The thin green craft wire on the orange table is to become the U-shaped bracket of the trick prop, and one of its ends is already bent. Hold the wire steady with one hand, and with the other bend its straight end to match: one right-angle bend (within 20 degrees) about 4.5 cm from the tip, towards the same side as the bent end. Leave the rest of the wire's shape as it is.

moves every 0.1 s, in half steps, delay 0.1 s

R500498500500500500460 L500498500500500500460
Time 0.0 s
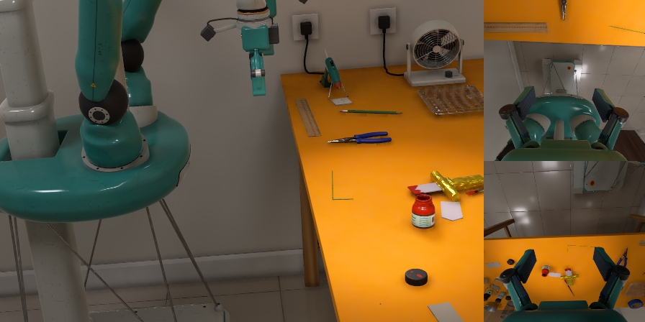C523 R503620639500600500499500600096e432556646 L511623723500600500501500400096e456559769

R508504499500500500460 L501506496500502498460
R522512499498502500460 L501518490499506496460
R545528498494502499500 L505538480499510494500
R565546497492504501460 L510556473497514492460
R575558494492504501460 L510570471498518488460
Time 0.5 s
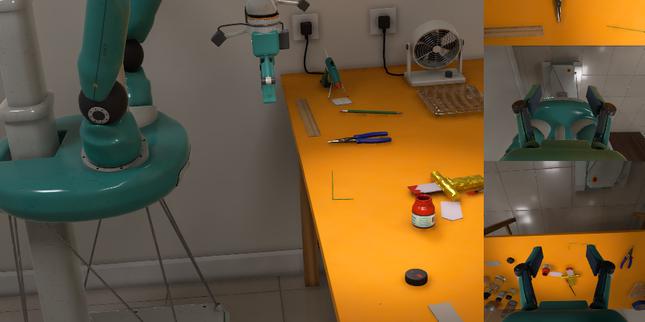C523 R510625639500600498501502600069e437557646 L512630720503600499496499400071e457560768

R577564494492504499460 L510574473496520487460
R571568496492504499461 L507574477496520487461
R565572495490506499500 L507576481498520488500
R559578496490506499500 L506578483498518488500
R553584497492504499500 L504578484496518487500
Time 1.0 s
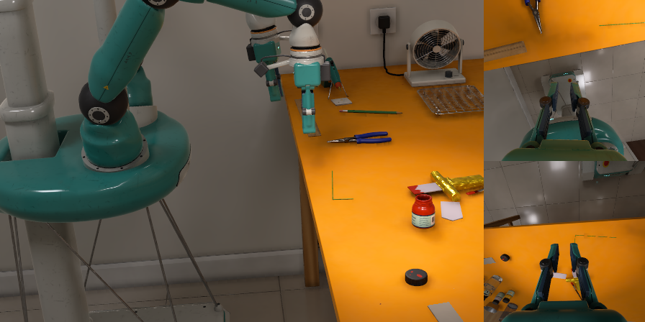C523 R529644638499599490505510599015e458566646 L515651713514599495477498403016e461562764

R545588496492504499500 L502576488496520485500
R537590495490504499500 L503576490496520485500
R527590498490504499500 L503576492498518488500
R518590498492504499500 L501574496498518488500
R510574499494504499500 L498558498497514490500
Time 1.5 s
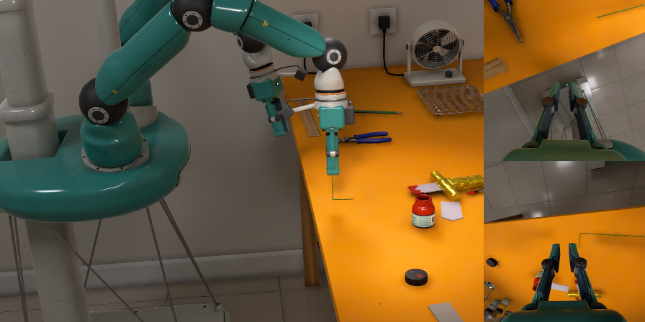C523 R540669637498598482509518598016e475579647 L516672711524596489461500408016e467568760

R502548500496504499500 L498538498497510494500
R498524500 L500518500
L498506500
hold
hold
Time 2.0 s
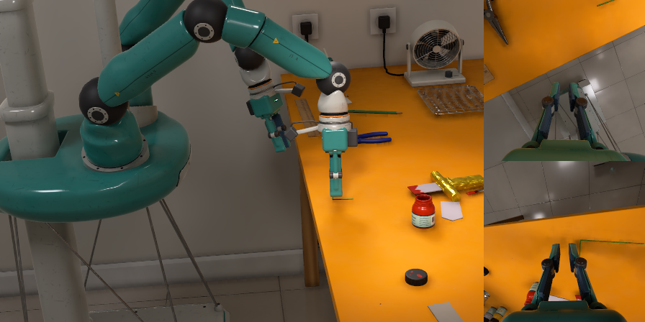C523 R540679637497598480511520597016e480585647 L516680710527595486455500411016e471572758

L500496502
hold
hold
R498494500 L500494502
hold
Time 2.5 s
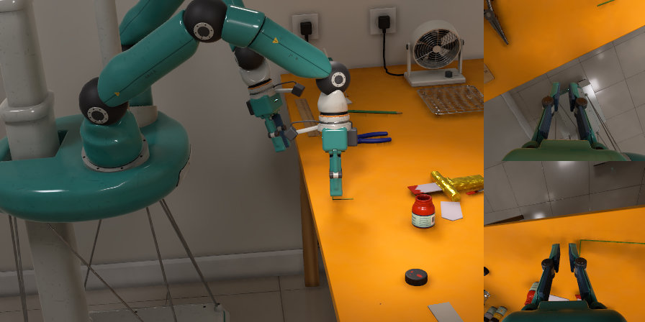C523 R540678637498598480511520597016e480585647 L516680710527595486455500411016e471572758

hold
hold
R502512500
R502526500
R500528500
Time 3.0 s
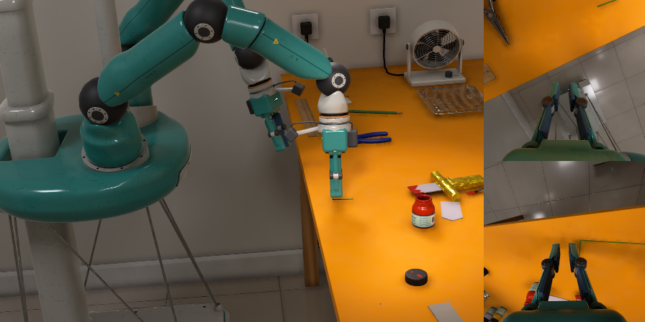C523 R541680637497598480511520597016e480585647 L516680711527595486455500411016e471571758

R500522502
R499510508 L498496500
R502502512498498500500
R511500522500490500500
R520500531500482500500
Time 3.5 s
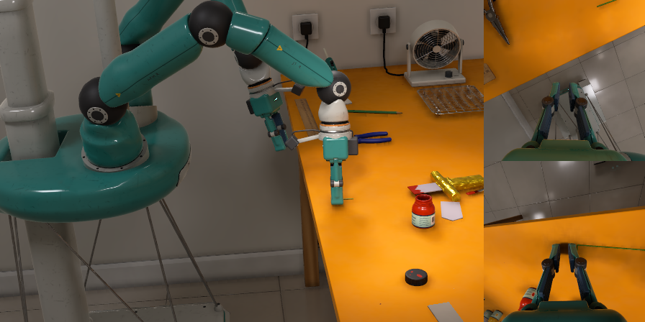C523 R541684638498598479510521597015e482588647 L516680711527595486455500411016e471571758

R527500538500476500500
R532500545500470500500
R532500549500466500500
R529500550500466500500
R527500552500466500500
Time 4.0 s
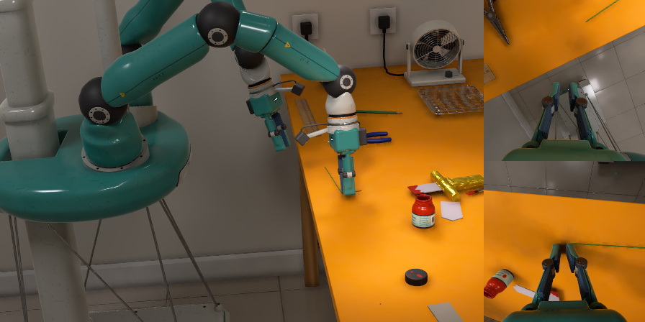C523 R549684650503598479485521597014e485590653 L516680711527595486455500411016e471571758

R523500554500466500500
R521496553500466498500
R517498555500468500500
R512498556500468500500
R509498556502466500500
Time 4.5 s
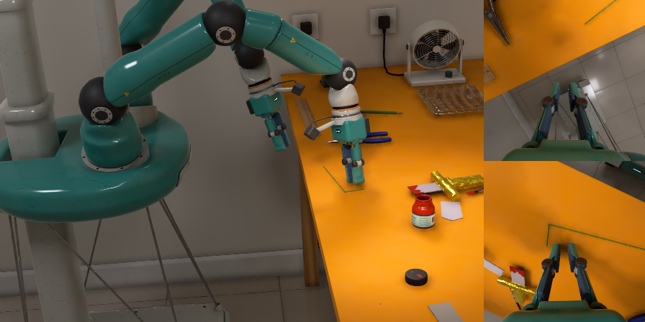C523 R554684664509598481456521587015e488591661 L516680711527595486455500411016e471571758

R506498557502466500500
R502500557500468500500
R498500558500468498500
R494500558500466498500
R492498557500466500500
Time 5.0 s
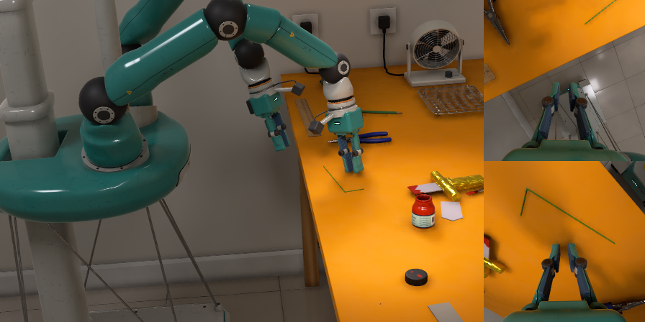C523 R555684679515598485432521570015e489590668 L516680711527595486455500411016e471571758

R488498557500468500500
R484498554502470500500
R483500548502472500500
R487498537500478500500
R491498523500486500500
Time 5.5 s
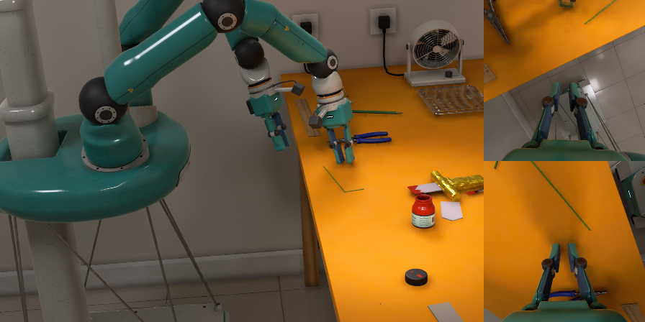C523 R552684693518598490415521548015e487587673 L516680711527595486455500411016e471571758

R497492510500492500500
R500486500
R501480496502494502500
R499476496501486504500
R495472491499476504500
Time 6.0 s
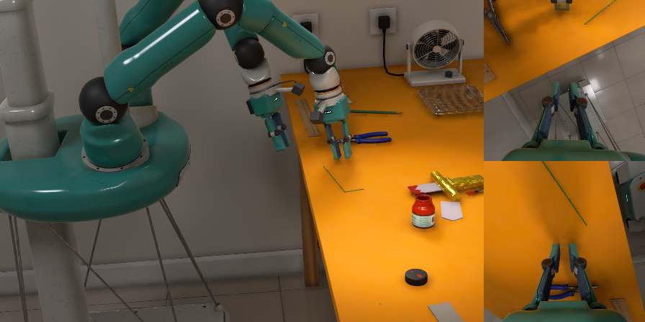C523 R551682695518598492411520541016e486585674 L516680711527595486455500411016e471571758

R490468486499468506500
R484466484499466508500
R482468481499466508500
R483470479499464508500
R483470479501464508500
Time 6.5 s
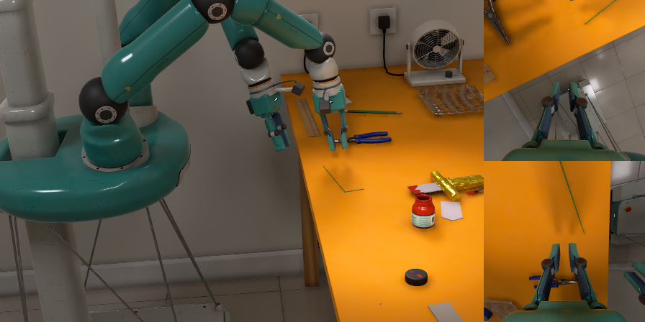C523 R548674691514599496402515513016e483581670 L516680711527595486455500411016e471571758

R481472477501466508500
R481474477499466508500
R479476477499464508500
R479476475499464508500
R477478473499466508500
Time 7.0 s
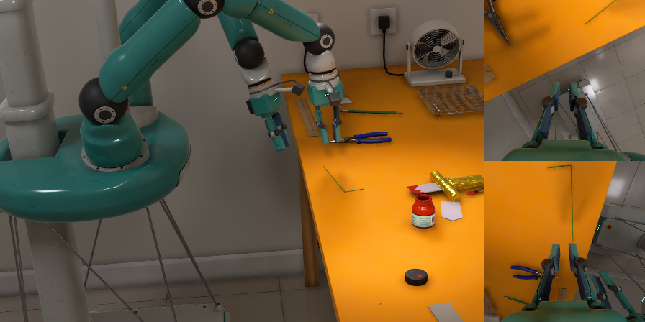C523 R543667685508600499402507480016e478577665 L516680711527595486455500411016e471571758

R477478475501466508500
R477480475501466508500
R479484475499466506500
R483492479499474506500 L498498498
R490498486499482504500
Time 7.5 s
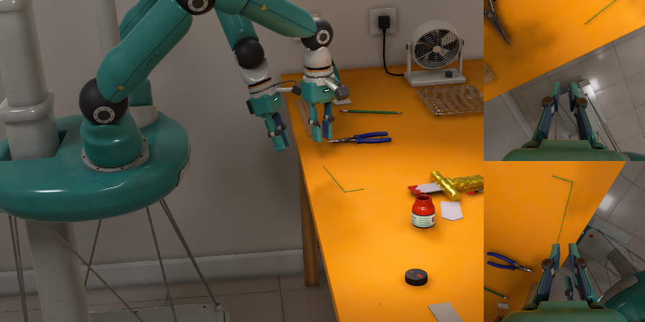C523 R538663678502600500413501451016e475574661 L516680711527595486455500411016e471571758

R495500493
hold
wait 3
L498498498
hold
hold
